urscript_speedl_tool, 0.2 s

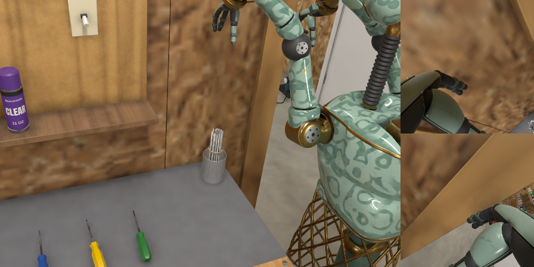R 350 450 1229, 0 100 0, -38 0 93, 81, tips 13 -10 103, 18 89 104, 3 90 105. L 100 411 1105, 0 100 0, 38 0 -93, 81, tips 13 10 103, 18 -89 104, 3 -89 105. Camera 941, 4 56 83, 100 -7 0

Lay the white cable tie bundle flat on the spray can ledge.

speedl(in_tool([-0.001, -0.003, 0.001, 0.00, 0.00, 0.00]), a=5) # right
rq_move(0) # right
set_thumb([0.000, 0.000, 0.000]) # right
set_index([0.000, 0.000, 0.000]) # right
set_middle([0.000, 0.000, 0.000]) # right
speedl(in_tool([0.000, 0.000, 0.000, 0.00, 0.00, 0.00]), a=5) # left
rq_move(0) # left
set_thumb([0.000, -0.005, 0.000]) # left
set_index([0.000, 0.005, 0.000]) # left
set_middle([0.000, 0.005, 0.000]) # left
